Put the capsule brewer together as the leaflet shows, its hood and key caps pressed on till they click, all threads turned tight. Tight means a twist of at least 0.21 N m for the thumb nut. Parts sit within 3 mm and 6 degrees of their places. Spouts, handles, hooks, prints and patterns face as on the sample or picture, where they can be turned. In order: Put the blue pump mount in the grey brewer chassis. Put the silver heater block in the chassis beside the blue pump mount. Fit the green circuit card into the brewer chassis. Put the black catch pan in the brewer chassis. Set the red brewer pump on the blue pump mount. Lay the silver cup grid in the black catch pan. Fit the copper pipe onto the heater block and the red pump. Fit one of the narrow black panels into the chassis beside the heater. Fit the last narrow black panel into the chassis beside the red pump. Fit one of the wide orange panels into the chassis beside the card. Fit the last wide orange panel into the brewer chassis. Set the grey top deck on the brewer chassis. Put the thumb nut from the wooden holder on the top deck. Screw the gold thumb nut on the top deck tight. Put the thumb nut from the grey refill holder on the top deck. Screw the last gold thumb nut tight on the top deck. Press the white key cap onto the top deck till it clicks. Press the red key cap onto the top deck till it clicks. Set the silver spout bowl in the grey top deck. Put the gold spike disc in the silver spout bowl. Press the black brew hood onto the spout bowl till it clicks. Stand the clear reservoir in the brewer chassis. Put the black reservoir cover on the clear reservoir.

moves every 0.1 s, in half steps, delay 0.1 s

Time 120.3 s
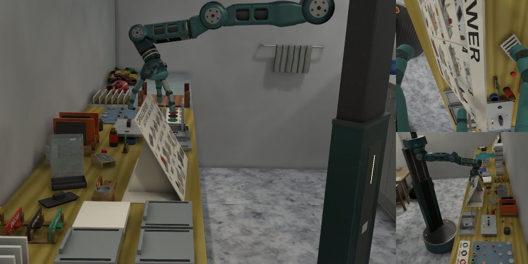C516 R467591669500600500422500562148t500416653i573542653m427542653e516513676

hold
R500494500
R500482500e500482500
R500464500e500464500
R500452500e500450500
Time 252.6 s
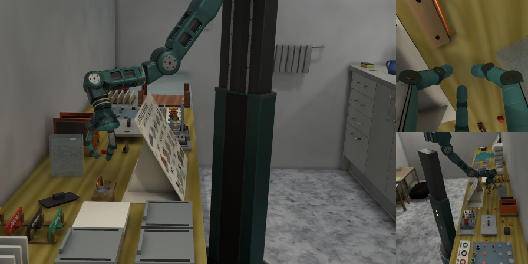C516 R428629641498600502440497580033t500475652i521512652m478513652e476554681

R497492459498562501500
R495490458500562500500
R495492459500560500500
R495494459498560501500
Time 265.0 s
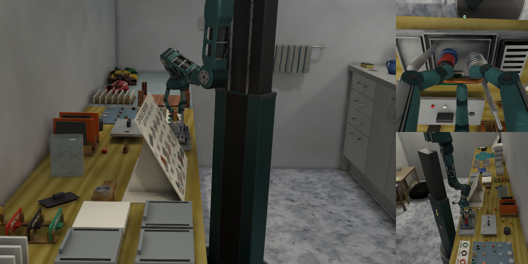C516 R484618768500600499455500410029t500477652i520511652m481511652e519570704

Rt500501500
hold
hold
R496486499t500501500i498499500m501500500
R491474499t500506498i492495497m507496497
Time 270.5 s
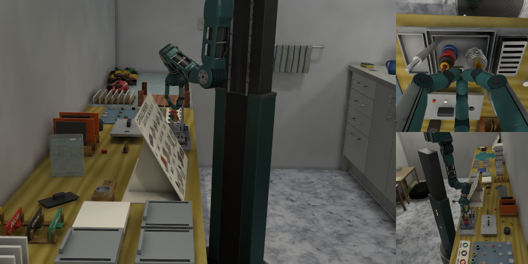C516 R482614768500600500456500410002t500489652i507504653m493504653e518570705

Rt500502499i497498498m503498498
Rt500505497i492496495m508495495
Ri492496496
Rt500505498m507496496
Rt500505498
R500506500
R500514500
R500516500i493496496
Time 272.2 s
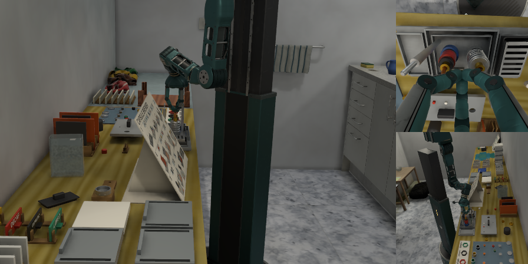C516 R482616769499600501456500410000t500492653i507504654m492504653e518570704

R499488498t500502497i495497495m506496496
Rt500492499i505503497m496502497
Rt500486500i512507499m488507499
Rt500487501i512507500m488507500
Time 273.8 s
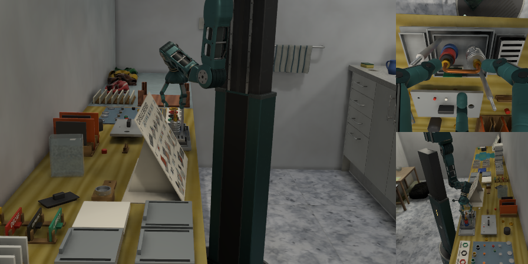C516 R483611768500600500456500410073t500454653i538522653m462522653e517570705

hold
R498498501
R492484496
R484468490500498500500
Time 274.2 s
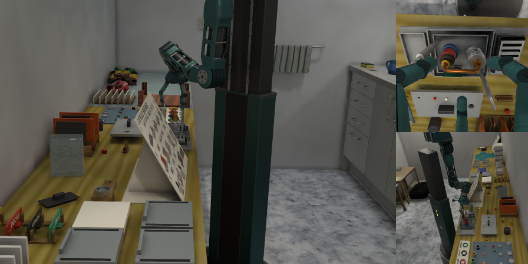C516 R482611768500600500456500410084t500450653i544525653m456525653e517570705

R467462477500494500500
R449466464500492500500t500503500i498499500m502499500
R432474450499490503500t500509500i493496500m507496500
R419480444499488503500t500512500i490494500m510494500
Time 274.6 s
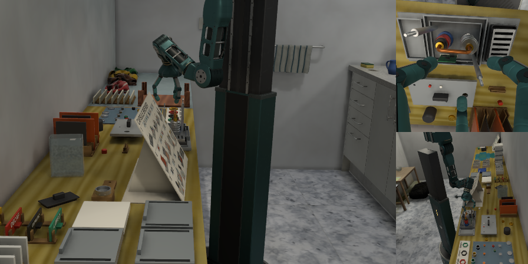C516 R474603763500600500460500409082t500451653i543525653m457525653e515570707

R414486441499488503500t500513500i490494500m511494500
R412490440499488503500t500513500i489494500m511494500
R412494440499488503500t500513500i489494500m511493500
R412496442499488503500t500507500i490494500m510494500
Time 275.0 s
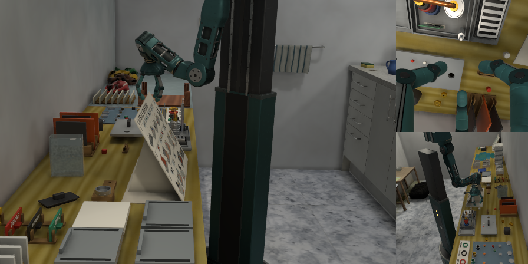C516 R455601750499600500468500405052t500468653i531518653m470517653e507569708

R414498441499486503500t500505500i495497500m506497500
R414498441499486504500t500502499i499499499m502499499
R414496441499488504500i498499500m501499500
R412496440499488504500m501499500
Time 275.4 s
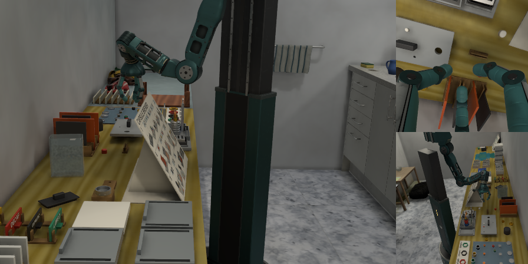C516 R436600737497600500477499403037t500475653i524514652m477513653e496566707

R412496440502488506500
R414498441502488506500
R414498441501488508500
R413498439501486508500
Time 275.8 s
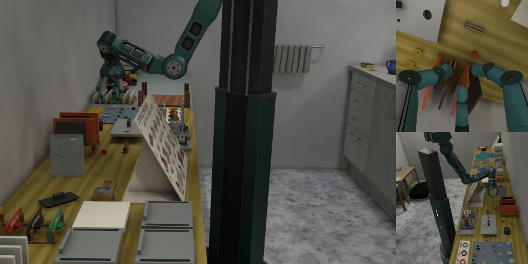C516 R417600724494600501486500401034t500475652i522513653m478513653e483561704

R415498439501486508500
R415500439501488510500
R416504441500488513500
R421510443500488513500
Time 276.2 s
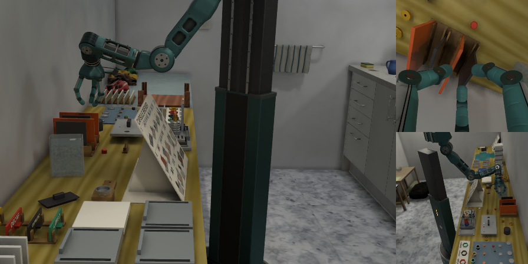C516 R399600711487599501496500400034t500475652i522513653m478513653e471554699

R437520453499490511500
R453528465499492509500
R474532479500494506500
R491528490499498504500
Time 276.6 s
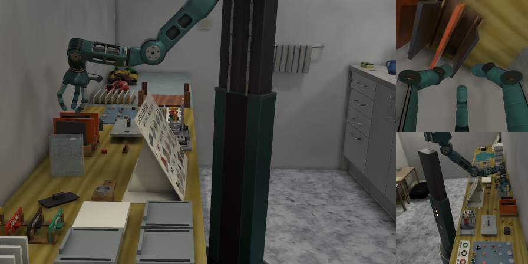C516 R386604702481598499503500400034t500475652i522513653m478513653e463548694

R497516499
hold
hold
hold
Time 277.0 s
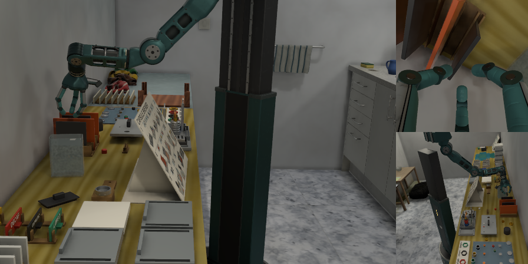C516 R385607701479598499503500400034t500475652i522513653m478513653e463547693

R500516500
R499532498
R502538499502500499500
R500536500
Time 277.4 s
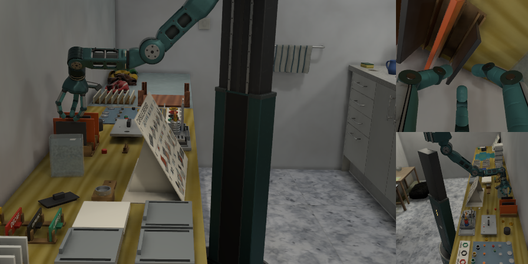C516 R385612701479598499503500400034t500475652i522513653m478513653e462547693

R500538500
R500536500
R502522499
hold
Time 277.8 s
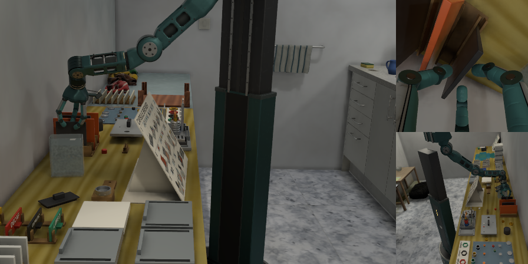C516 R385620701480598500503500400034t500475652i522513653m478513653e460545693

hold
Rt500502501i497498500m503498500
R500500500t500504501i495497500m505497500
Rt500505500m505497500
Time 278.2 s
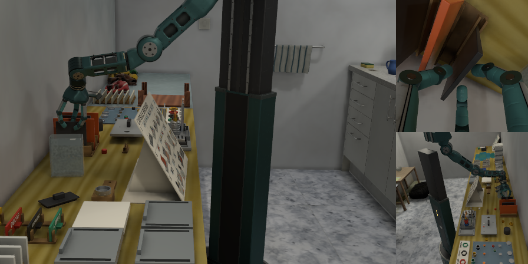C516 R385620701480598500503501400032t500476653i521512653m479512653e460545693

Rt500506500i495497500m505497500
Rt500506500i495497500m505497500
Rt500505500i495497500m505497500
Rt500506500i495497500m506497500
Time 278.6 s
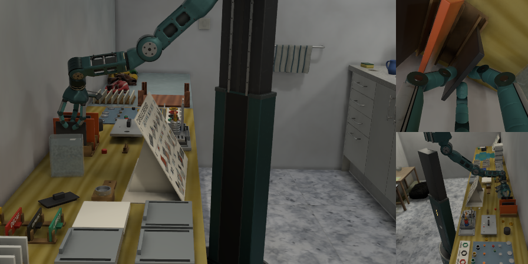C516 R385620701480598500503501400018t500483653i515509653m485508653e460544693

Rt500506500i495497500m506497500
Rt500501499i495497499m506496499
Rt500500499i499500499m507496499
Rt500504498i497498498m504498498
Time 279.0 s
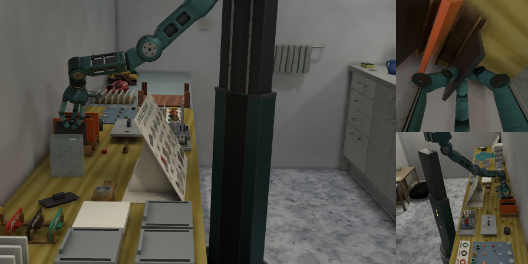C516 R385620701480598500503501400011t500484654i511506653m490506654e460544693

Rt500515493i487492492m514492491
Rt500525487i475486483m524486481
Rt500530481i470482475m531482472
Rt500531481i473484478m528483475
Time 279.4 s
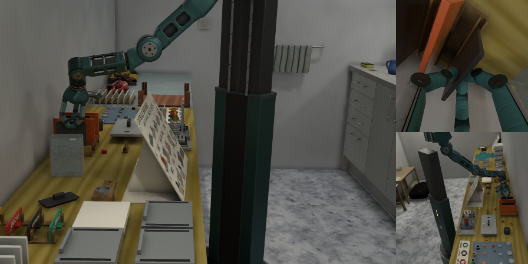C516 R385620701480598500503501400003t500485653i506504651m494504652e460544693

Rt500530482i475485479m527484477
Ri475485479m526484477
Ri475484479m526483477
Ri475484479m526483478
R500496500i475484479m526483478
R500480500i476484479m526483478
R500464500t500530481i476483479m525483477
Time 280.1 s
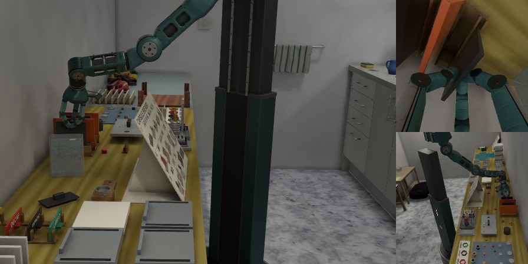C516 R385620701480598500503501400002t500485653i506503650m494503651e460544693

R500456500i476483479m525482477
R502456499i476483479m525482477
R511458501i476483479m525482478
R522460503i476483479m524482478
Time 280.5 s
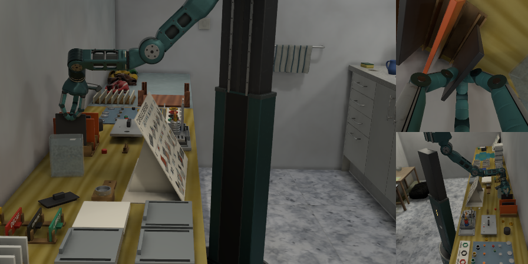C516 R385611701479598500503501400002t500485653i506503650m494503651e462547693

R545466509497498499500i477482479m524482478
R567472512497496497500t500531481i477482479m524481478
R587478516495496497500i477482479m524481478
R599482521496496499500i477482479m524481478
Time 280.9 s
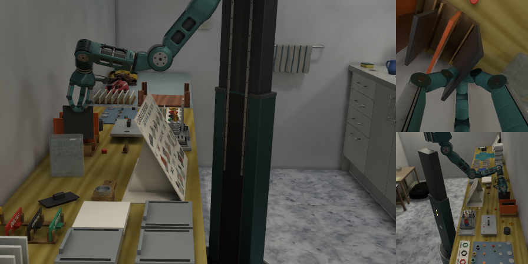C516 R394604703480598498505499400002t500485653i506503650m494503651e471554695

R603488526496496499500i477482479m523481478
R600492529496496499500i477482479m523481478
R597496534t500531480i478481479m523481478
R595496541498498501500i478481480m523481479
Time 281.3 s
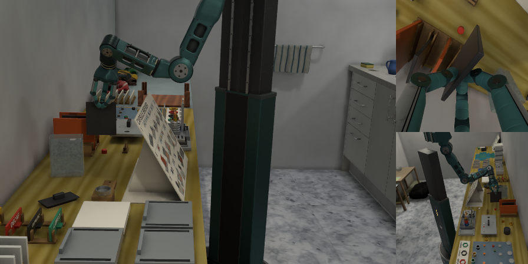C516 R416601708481598494508496400002t500485653i506503650m494503651e491564699

R591498549i478481480m523481479
R588498554500502500500i478481480m522480479
R587498556503504501500i478481480m522480479
R588498558i479481480m522480479
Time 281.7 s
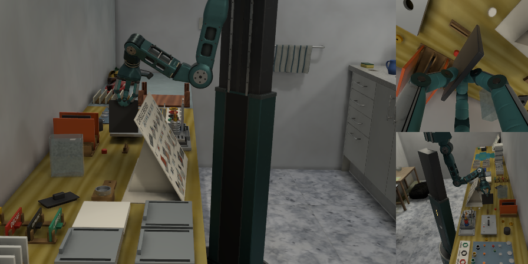C516 R436600718480598493508495400002t500485653i506503650m494503651e509569702

R588500558504504499500i479481480m522480480
R588500558504504499500i479481481m522480480
R587502556504504501500i479481481m521480480
R587504556504506501500i479481481m521480480
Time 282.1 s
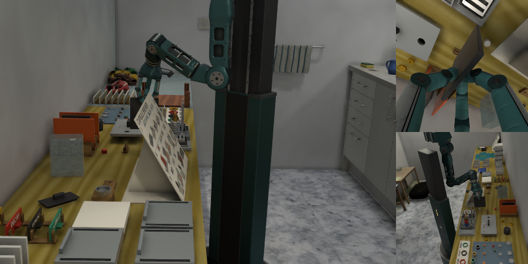C516 R455600730479598495506496400002t500485653i506503650m494503651e526570700

R587508556504508501500t500532480i479481481m521480480
R584514553504508501500i480481481m521480481
R571522545504506499500t500530482i473484476m529483474
R553530534504504499500
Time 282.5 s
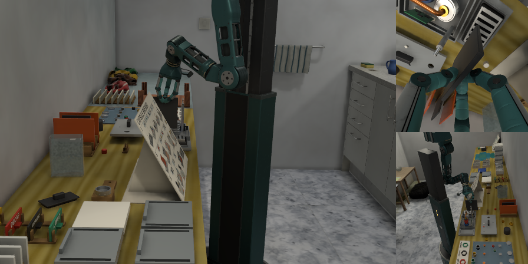C516 R474602742478598499501499400002t500485653i506503650m494503651e537567690

R531532519
R515528508501502497500
R505516503
hold
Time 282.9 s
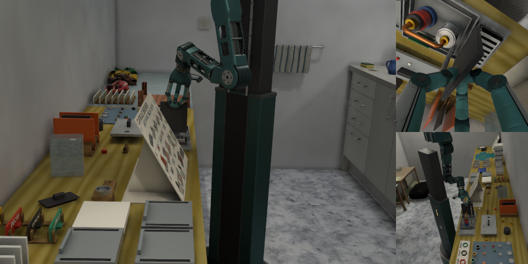C516 R481608747479598500499500400002t500485653i506503650m494503651e538566683

hold
hold
R499500503503494501500
R496504508504490501500
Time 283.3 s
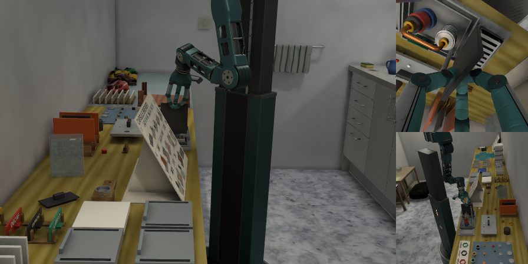C516 R482609747479598501499501400002t500485653i506503650m494503651e539566683

R498508507504490499500
R499510504502494499500
hold
R500502500
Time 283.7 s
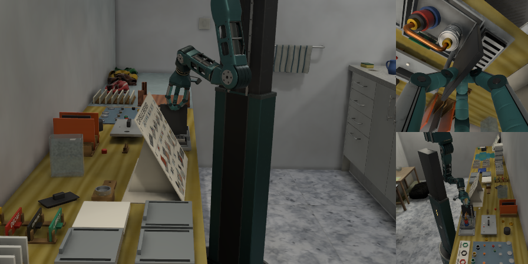C516 R481611749480598501505503400002t500485653i506503650m494503651e538566683

hold
hold
R505502503499500504500
R510502505501500508500
R509504503
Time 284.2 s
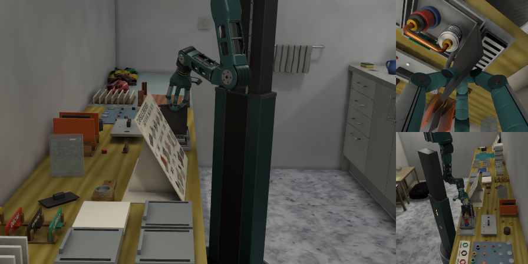C516 R482611749477597501505502400002t500485653i506503650m494503651e538565682

R504504501
R502506499
R500506500
R499504498
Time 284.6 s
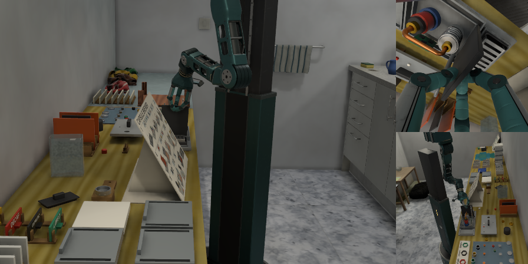C516 R483612749476597502505503400002t500485653i506503650m494503651e538565679

R500502494
R500502494
R499504498
R494508502499500496500
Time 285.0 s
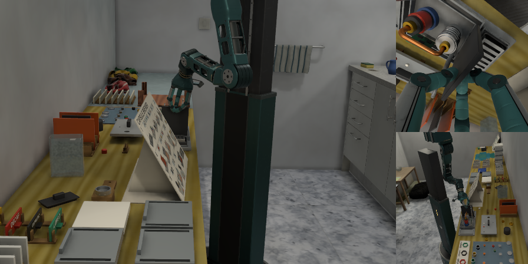C516 R483613748476597502505503400002t500485653i506503650m494503651e539565679

R490508503500500494500
R492506502500500494500
hold
hold
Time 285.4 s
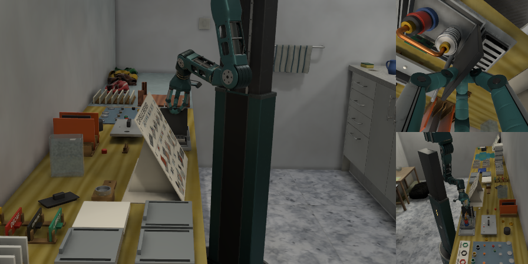C516 R481614749480598502505503400002t500485653i506503650m494503651e539565682

hold
R500506500
R500512500
R500516500
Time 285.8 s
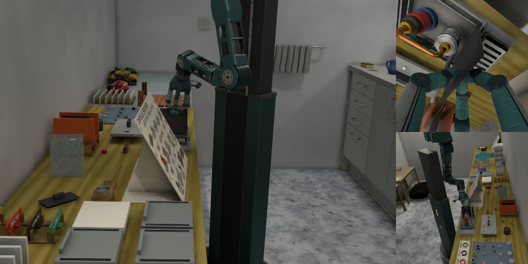C516 R481615749480598502505503400002t500485653i506503650m494503651e539565682

R500516500
hold
hold
hold
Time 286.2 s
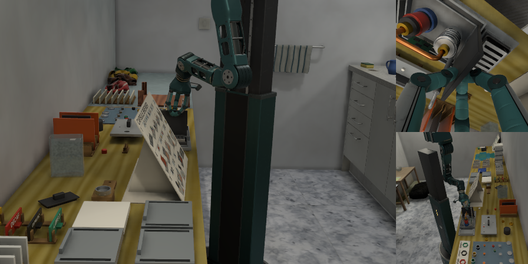C516 R481617749479598502505503400002t500485653i506503650m494503651e539565682

R500502500
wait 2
Rt500516492i485492490m516491489
Rt500501500i499500500m501500500
Rt500499500i501500500m499500500
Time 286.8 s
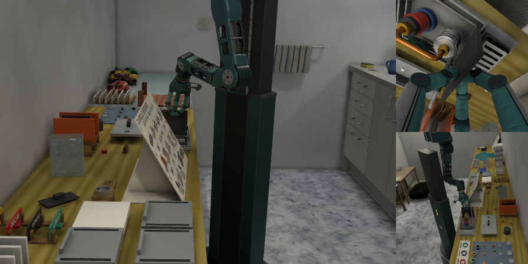C516 R481617749479598502505503400003t500485653i506503650m494503652e539565682

R500502500500500500500t500499500i501501500m499501500
Rt500499499i502501499m499501499
Rt500498499m498501499
Rt500493499i510505501m489506500
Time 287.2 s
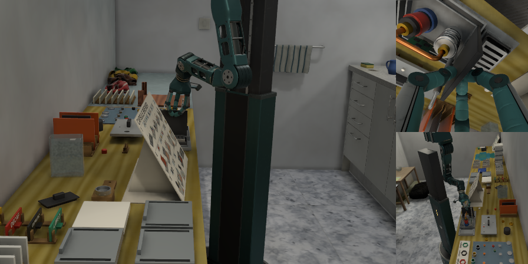C516 R481617749479598502505503400008t500481654i508505650m492505652e539565682

Rt500493499i511506502m488507501
Rt500497499i508505502m491505501
Rt500502500
R498500501
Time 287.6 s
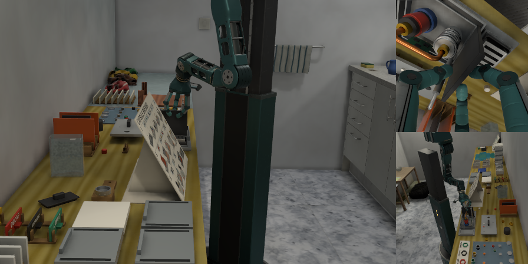C516 R481617749479598502505503400027t500476652i518510652m482511652e539565682

R499500503
R499500504t500501500
hold
R500500500
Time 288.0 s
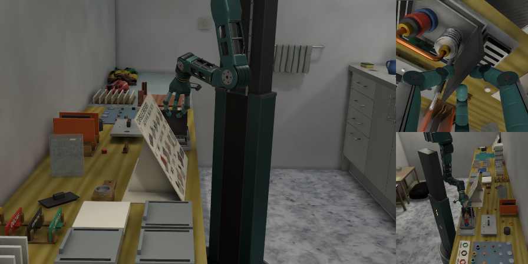C516 R481617749479598502505503400026t500478653i518510652m481511652e538566682

hold
hold
hold
hold
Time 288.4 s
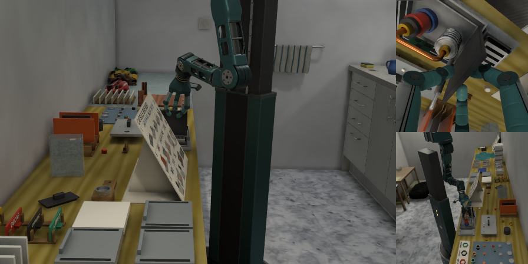C516 R481617749479598502505503400026t500478653i518510652m481511652e538566682

hold
hold
R500476500
R498452501
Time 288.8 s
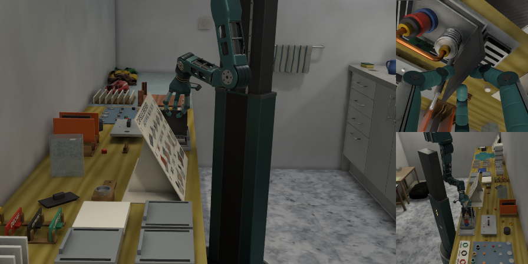C516 R481617749480598502505503400026t500478653i518510652m481511652e538566682

R489444499500502500500
R476448497499506498500
R455452496497512497500
R431458493494516496500
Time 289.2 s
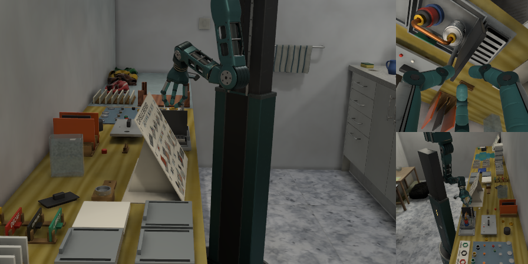C516 R478605749480598502502503400026t500478653i518510652m481511652e537567686

R410472489492522496500
R397484487491526497500
R392494484491528497500
R391498482491528499500
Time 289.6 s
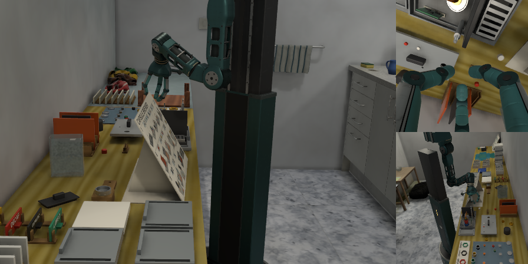C516 R458600746483599500485498401026t500478653i518510652m481511652e522570701

R393502482492528501500
R393504482492528502500t500497499i503502500m498501500
R395504481491528505500i504502500m497502500
R395504481492530507500t500497500
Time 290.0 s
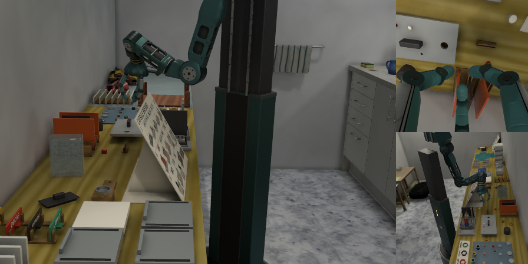C516 R435601742482598498464492407029t500477652i519511652m480511652e500567708

R395504479492532509500
R394502477490532509500
R395500475489534512500
R397498474490536514500
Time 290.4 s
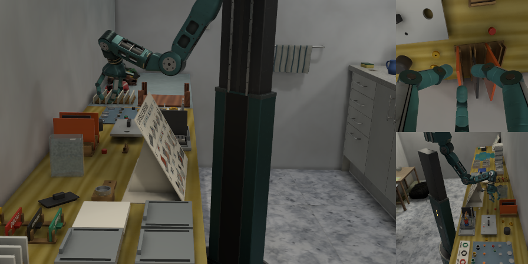C516 R412601738476597497444484419034t500475652i522512652m478513652e481560711

R401500473490538516500
R405504472488538516500
R425514476490534514500
R446522482492526513500
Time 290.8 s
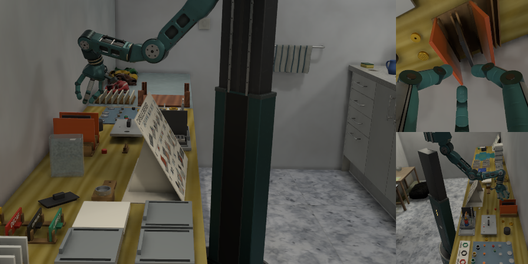C516 R390602732465594498426471439034t500475652i522512652m478513652e464548711

R471528488495514510500
R488526495497506505500
R497516499
hold
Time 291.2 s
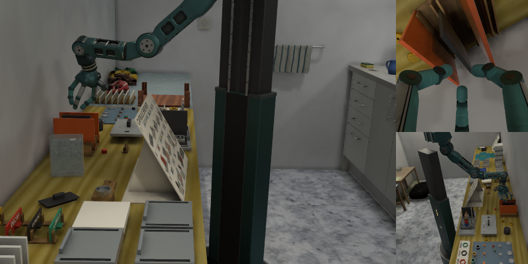C516 R384607729460592498422465447034t500475652i522512652m478513652e459543711

hold
R500516500
R500534500501500502500
R500540500
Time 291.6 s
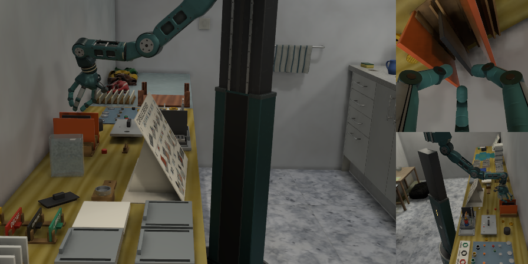C516 R384610729460592498423465447034t500475652i522512652m478513652e459543711

R502538499
R500536500
R500536500
R500522500
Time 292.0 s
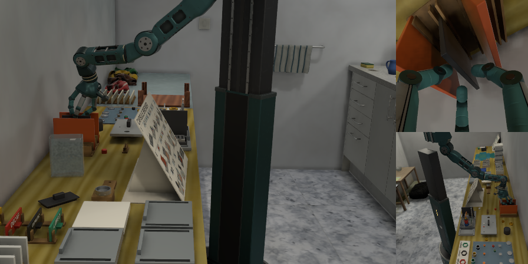C516 R384618729459591499423465447034t500475652i522512652m478513652e458542711

hold
R502500499
Rt500503500i498499500m502499500
Rt500505500i496498500m504498500
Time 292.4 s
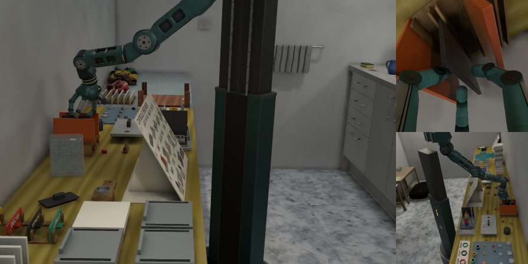C516 R384620729459591499423464447034t500475653i522512652m478513652e456540712

Rt500505500
Rt500505500i496498500m504498500
Rt500505500i496498500m504498500
R500500500t500505500i496498500m504498500
